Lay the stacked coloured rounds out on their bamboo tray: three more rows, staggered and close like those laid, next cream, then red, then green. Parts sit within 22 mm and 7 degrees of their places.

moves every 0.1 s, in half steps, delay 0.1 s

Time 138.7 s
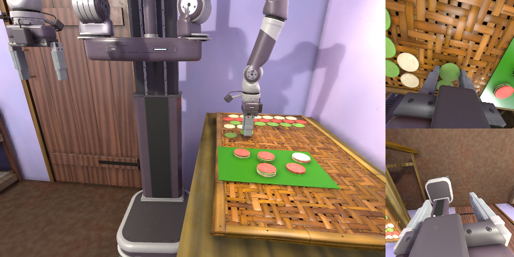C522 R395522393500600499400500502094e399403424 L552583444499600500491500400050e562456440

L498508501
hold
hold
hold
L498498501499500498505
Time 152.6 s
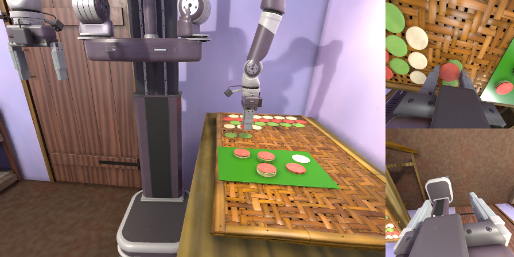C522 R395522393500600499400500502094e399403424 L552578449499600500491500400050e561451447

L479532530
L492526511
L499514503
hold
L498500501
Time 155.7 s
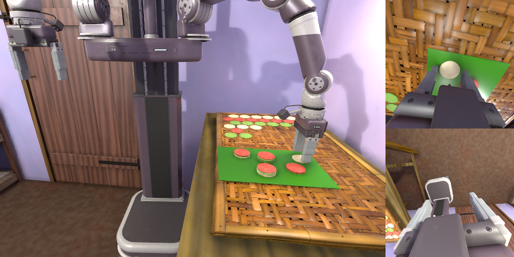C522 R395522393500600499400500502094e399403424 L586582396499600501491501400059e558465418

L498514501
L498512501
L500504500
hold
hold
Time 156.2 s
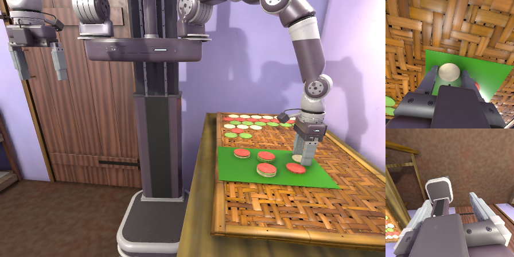C522 R395522393500600499400500502094e399403424 L586585396499600501491501400059e558468418

L499498503500500500495
hold
L498498501
L498498501500500500496
hold
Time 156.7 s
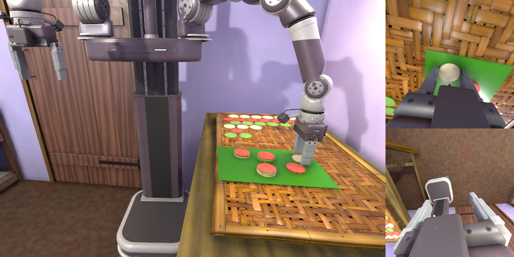C522 R395522393500600499400500502094e399403424 L586585396499600501491501400052e558468418

hold
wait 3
L497494504
L497480508
L498464519
L498462547
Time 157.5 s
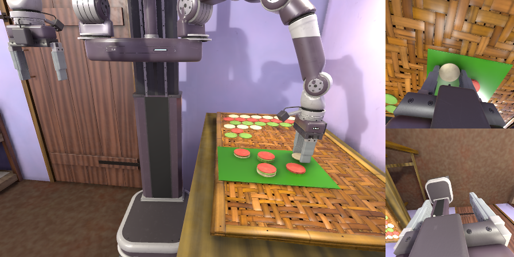C522 R395522393500600499400500502094e399403424 L586583397499600501491501400050e558466418

L497470581
L497482599
L496492606
L497498608
L497500608
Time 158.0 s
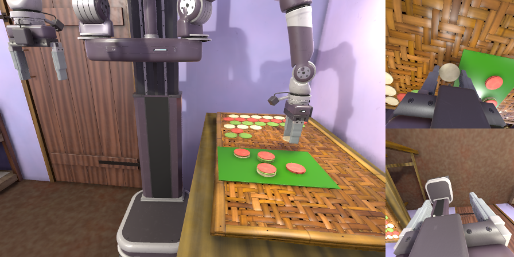C522 R395522393500600499400500502094e399403424 L585577420499600500491500400050e562455430

L495498609
L495498609
L497498608
L494500607
L495506605
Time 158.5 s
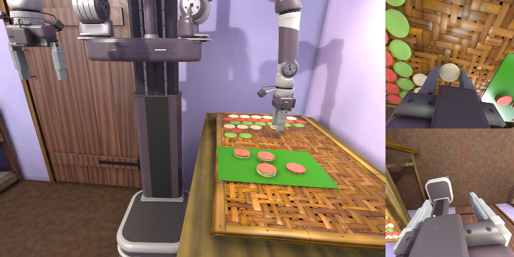C522 R395522393500600499400500502094e399403424 L584577449499600500491500400050e568452450

L498516597
L496526566
L499530534501500497500
L500524513
L499514503
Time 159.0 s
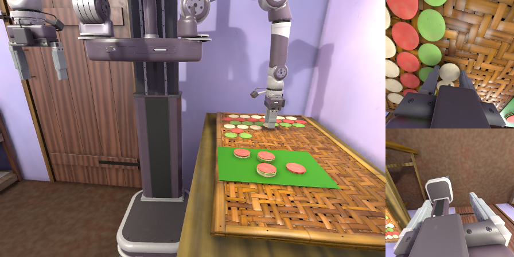C522 R395522393500600499400500502094e399403424 L584583467500600500491500400050e570457466

L498504501500500500500
L498500501
hold
hold
hold
hold
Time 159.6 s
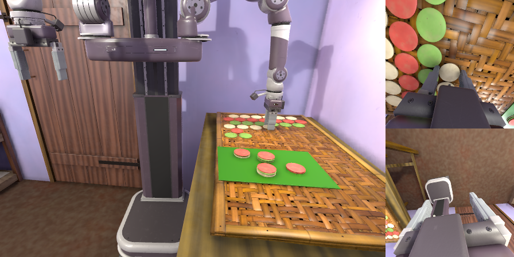C522 R395522393500600499400500502094e399403424 L584585467500600500491500400050e570459467

L497498499
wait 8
L500498500500500500505
hold
hold
hold
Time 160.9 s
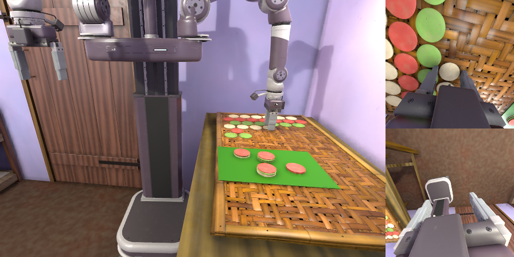C522 R395522393500600499400500502094e399403424 L584585467499600500491500400055e570459467

L495488498
L492470493
L481462474
L461466446
Re500498500 L445478422500500500504e466476434
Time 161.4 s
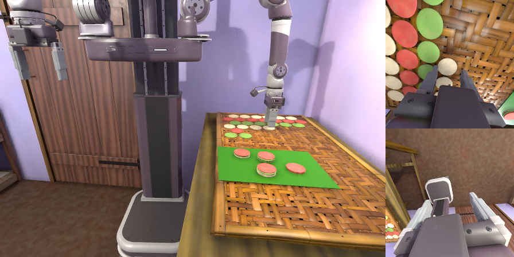C522 R395522393500600499400500502094e399403424 L582580464500600500491500400055e569454464

L437488411e454488422
L435494407501500502500e458496418
L436498409e456498417
L439498410
L438496408
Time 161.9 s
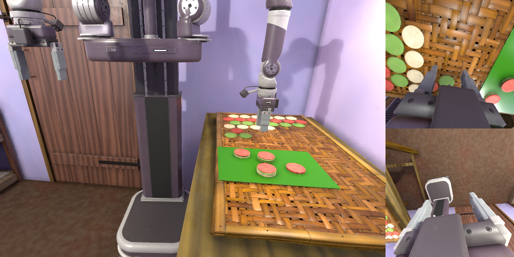C522 R395522393500600499400500502094e399403424 L566577440500600501491501400059e560450443

L439496405
L437496406
L438496408
L440498407
L447502417
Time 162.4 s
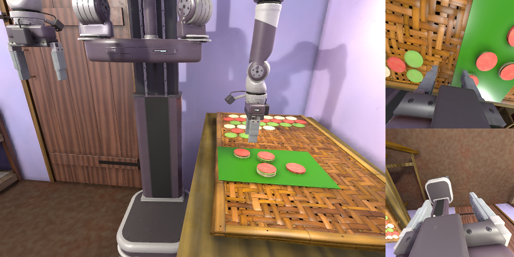C522 R395522393500600499400500502094e399403424 L548576416500600501491501400059e544450420

L460508439
L476512460
L490510480
L497508495
hold
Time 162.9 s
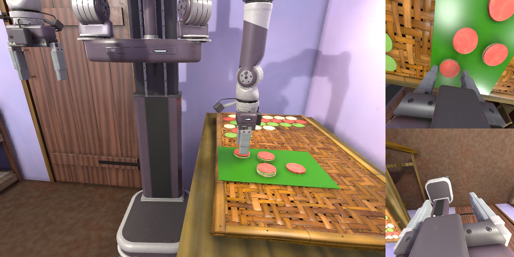C522 R395522393500600499400500502094e399403424 L539579402500600501491501400059e535452408

hold
hold
hold
L499508503
L500516504
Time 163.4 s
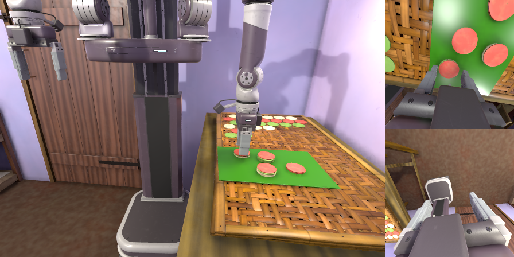C522 R395522393500600499400500502094e399403424 L539580401499600501491501400059e535453408

L499512503
L501504502
L499500503
hold
hold
L500498500499500498495
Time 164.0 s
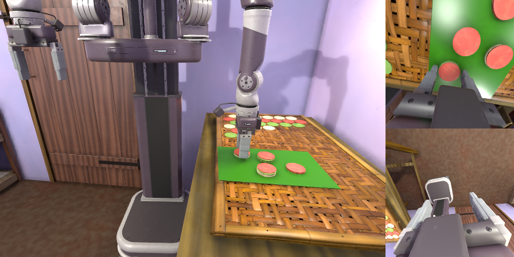C522 R395522393500600499400500502094e399403424 L539582402499600501491501400059e535456409

hold
L499500503500500500500
hold
hold
L498498501500500500496
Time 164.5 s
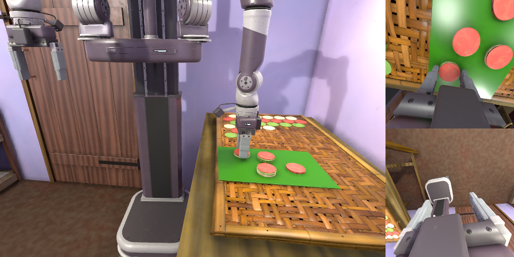C522 R395522393500600499400500502094e399403424 L539583402500600501491501400054e535456408

hold
hold
hold
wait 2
L499494503
L502480508
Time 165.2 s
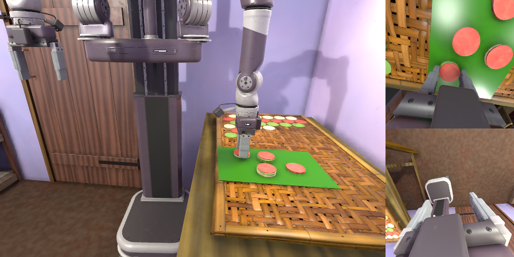C522 R395522393500600499400500502094e399403424 L539583401500600501491501400051e535456408

L506466517
L517466545
L528476577
L534488594
L537498600
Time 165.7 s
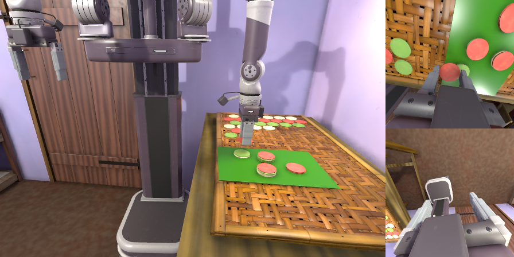C522 R395522393500600499400500502094e399403424 L544576413500600500491500400050e538449418

L537502600
L535504601
L535504601
L535506601
Re499500498 L534514597e541514576
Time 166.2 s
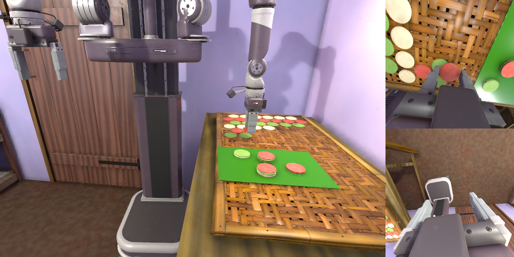C522 R395522393500600499400500502094e399403424 L555576440499600500491500400050e545450442

Re498500496 L528524586e537524569
Re498498496 L517532558e532530544
Re498498496 L507534528e523532520
L503524510e514524506
Re500502500 L499514503e507514501
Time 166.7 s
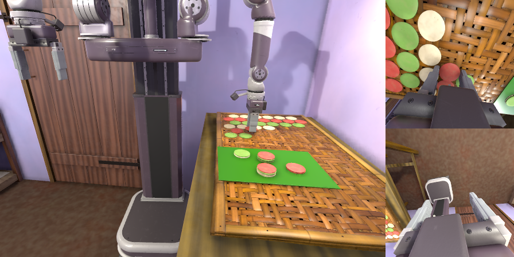C522 R395522393500600499400500502094e399403423 L561583456499600500491500400050e552456457

Le502506499
hold
hold
L498498501500500500505
hold
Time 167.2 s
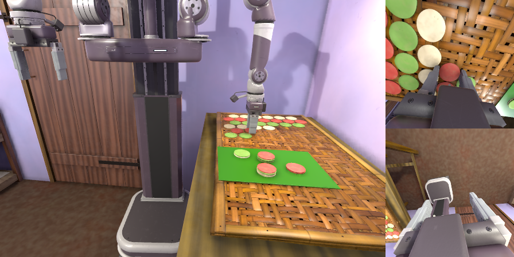C522 R395522393500600499400500502094e399403423 L561585456499600500491500400053e553458457

hold
hold
L497490499
L497474495
L490464474
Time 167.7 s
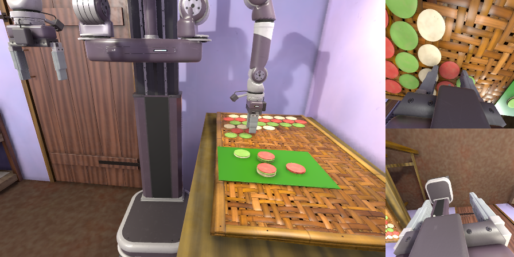C522 R395522393500600499400500502094e399403423 L561583456499600500491500400055e553457457

L476466445
L467476423500500500504
L465488408
L463496405
L461498406
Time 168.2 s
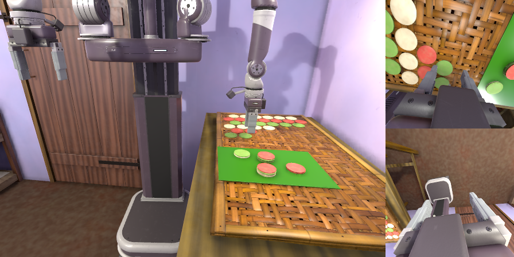C522 R395522393500600499400500502094e399403423 L553577437500600501491501400059e548450443

L463496405
L465496404
L463498405
L465502408
L472506423
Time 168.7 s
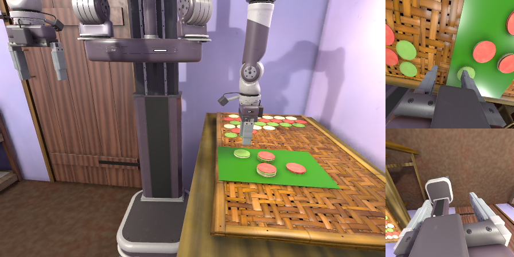C522 R395522393500600499400500502094e399403423 L543577412500600501491501400059e539450419

L481510447
L491510471
L497510488
L499506498
hold
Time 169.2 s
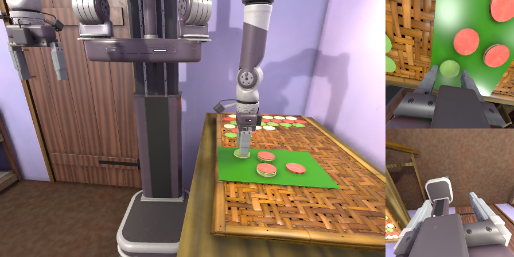C522 R395522393500600499400500502094e399403423 L539580402500600501491501400059e535453409

hold
hold
L499510503
L499520503
L499514503
L500506500
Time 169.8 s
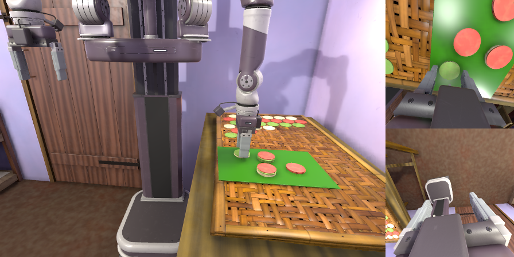C522 R395522393500600499400500502094e399403423 L539583402500600501491501400059e535456409

hold
hold
L499498503500500500495
hold
hold
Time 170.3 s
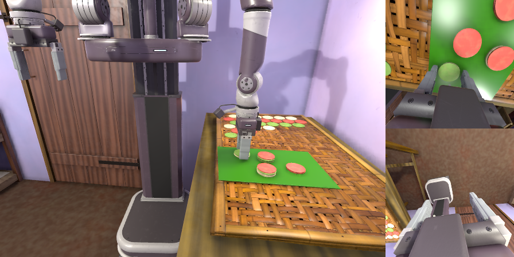C522 R395522393500600499400500502094e399403423 L539584402500600501491501400055e535457409

hold
L498498501499500498496
hold
L498498501500500500500
hold
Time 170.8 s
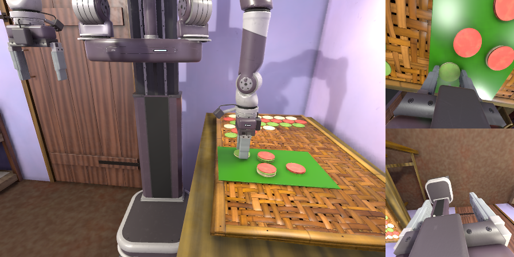C522 R395522393500600499400500502094e399403423 L539584402500600500491500400051e535457409

hold
hold
L501494502
L503480507
L509466518
L525466543
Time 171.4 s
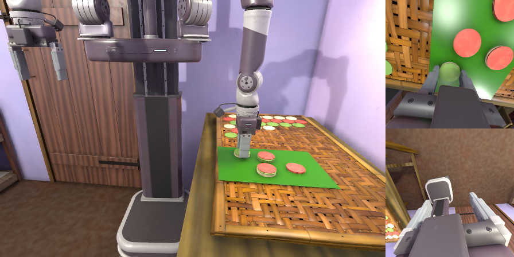C522 R395522393500600499400500502094e399403423 L540582402500600501491501400051e535455409

L545474570
L555486587
L558498592
L557502595
L556504593
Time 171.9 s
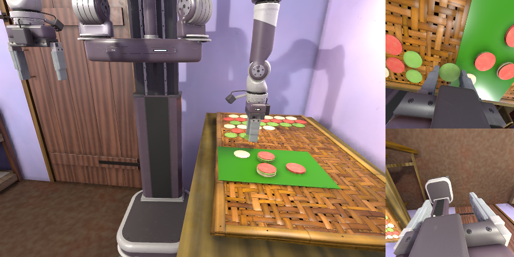C522 R395522393500600499400500502094e399403423 L552576420499600500491500400051e545450427

L554512589
L549520583
L532530558
L515534531
L503526512
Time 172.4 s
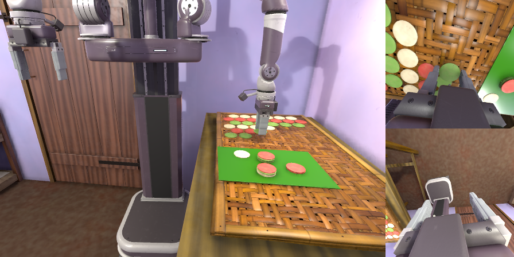C522 R395522393500600499400500502094e399403423 L566581441499600500491500400051e557454445

L497514504
L496506502
hold
hold
L498498501500500500505
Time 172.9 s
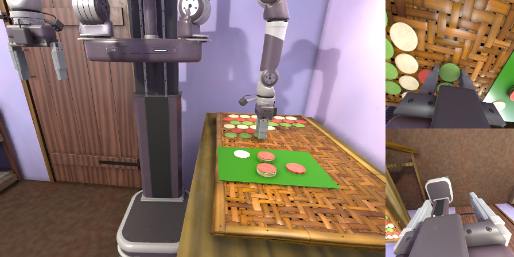C522 R395522393500600499400500502094e399403423 L567585443500600500491500400051e560458445

hold
hold
hold
L496496502
L495480498
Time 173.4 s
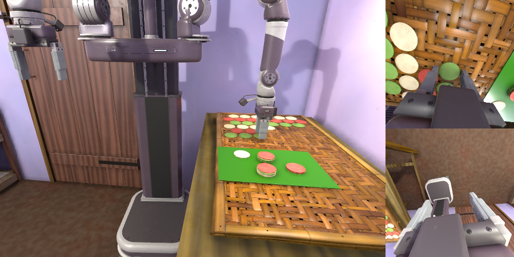C522 R395522393500600499400500502094e399403423 L567585443500600500491500400056e560458445

L489464487
L473464462
L456472437500500500504
L447482421
L443492414
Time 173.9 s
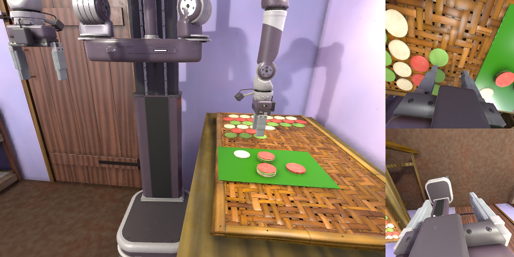C522 R395522393500600499400500502094e399403423 L560577433500600501491501400060e555451438

L440496413
L442496412
L443500414
L446502420
L462506439
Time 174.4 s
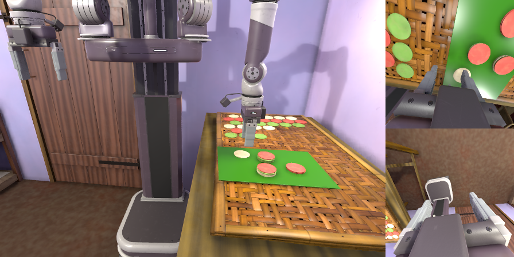C522 R395522393500600499400500502094e399403423 L544577410500600502491502400060e541450416

L476510460
L489512481
L497510493
hold
hold
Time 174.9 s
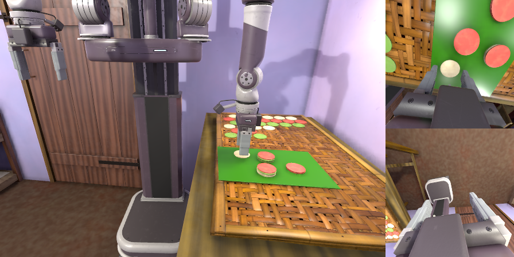C522 R395522393500600499400500502094e399403423 L539580402500600501491501400060e535453408

hold
L500508500
L498518501
L498516501
L498510501
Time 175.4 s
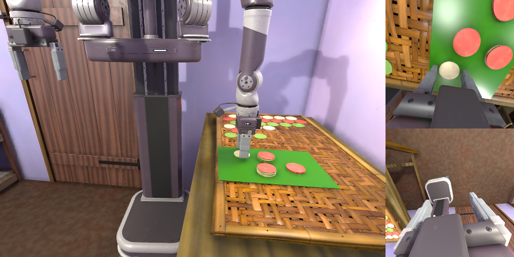C522 R395522393500600499400500502094e399403423 L539583402500600501491501400060e535456409

L500506500
L499504503
hold
hold
hold
L500498500500500500494
